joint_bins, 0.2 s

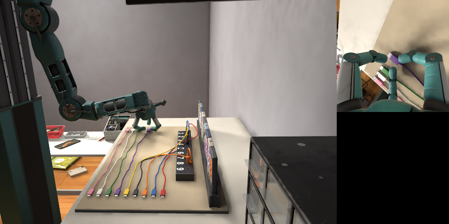R joints -16 7 95 66 -89 103, 380 256 27, -7 45 -89, 15 -88 -45, 28, tips 0 -22 137, 19 11 136, -19 11 136. Torso joints 731. Base. Camera 759 -858 436, -23 93 -27, 97 24 -3

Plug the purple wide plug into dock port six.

128 128 123 128 130 123 48 128 128 128 128 128 128 128 128 128 128 128 128 128
